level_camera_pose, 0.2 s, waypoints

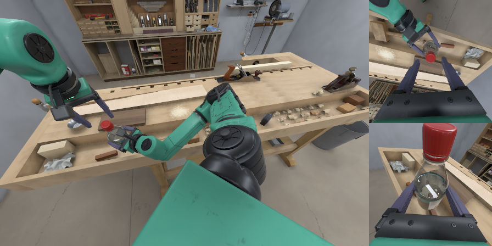R -292 443 309, -82 35 46, 42 -18 89, 71. L -271 289 265, -7 97 23, -83 7 -55, 58. Camera 1482, 0 76 65, 100 0 0
R427611327418535546542482589071 L432572316493597523417507445058

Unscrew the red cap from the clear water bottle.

R427611327418534546542482589062 L432572316494597523417508445058
